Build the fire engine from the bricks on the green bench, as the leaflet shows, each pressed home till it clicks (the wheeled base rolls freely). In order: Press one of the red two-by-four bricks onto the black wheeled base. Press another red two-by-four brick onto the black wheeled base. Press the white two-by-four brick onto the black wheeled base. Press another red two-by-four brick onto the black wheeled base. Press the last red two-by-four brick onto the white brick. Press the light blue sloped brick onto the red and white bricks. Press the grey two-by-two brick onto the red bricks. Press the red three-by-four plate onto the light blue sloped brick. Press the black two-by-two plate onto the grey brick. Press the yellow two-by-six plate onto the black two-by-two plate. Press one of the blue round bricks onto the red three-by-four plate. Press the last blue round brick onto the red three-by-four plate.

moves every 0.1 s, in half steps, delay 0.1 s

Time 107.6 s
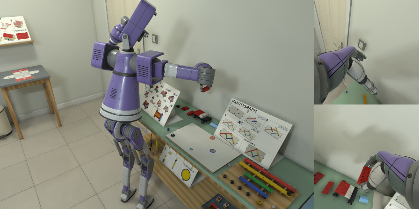C529 R595676635501599514578491562058t515510624i523583625m506583625r490543556e573612540 L484597733576565499504495400096t515512623i521394624m504394625r487393622e403625698

R510584506514446498500
R516594500518450496500
R520602494520458494500
R520592490516472496500
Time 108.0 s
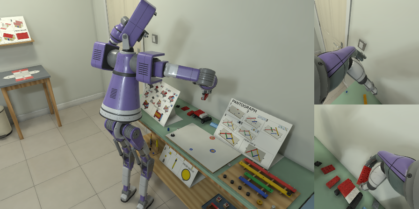C529 R598697637496597525546479586058t515510624i523583625m506583625r490543556e574617542 L484597733576565499504495400096t515512623i521394624m504394625r487393622e403625698

R516576488510484500500
R516566486508492500500
R516564482504506504500
R518564478498524510500
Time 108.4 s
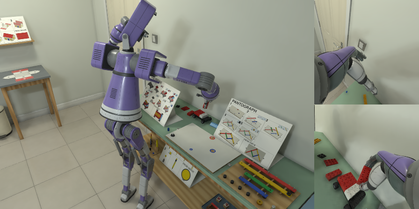C529 R601713634494595530541475588058t515510624i523583625m506583625r490543556e573626545 L484597733576565499504495400096t515512623i521394624m504394625r487393622e403625698

R518556478494534514500
R510538480490536514500e476552478
R506518486488534512500e478540478
R504510488486532512500e482530486
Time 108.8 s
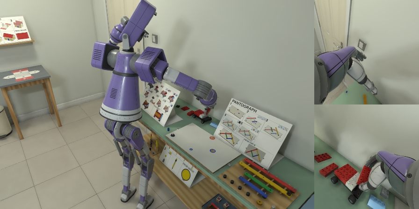C529 R603721629491596526564486576058t515510624i523583625m506583625r490543556e569637542 L484597733576565499504495400096t515512623i521394624m504394625r487393622e403625698

R504508492486534512500e488524494
R502510492484534510500
R498514494488528506500
R500510498492518504500
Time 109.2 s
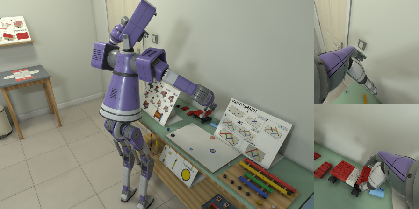C529 R603724627489598519581498559058t515510624i523583625m506583625r490543556e567641542 L484597733576565499504495400096t515512623i521394624m504394625r487393622e403625698

hold
R500502500498502500500
hold
hold
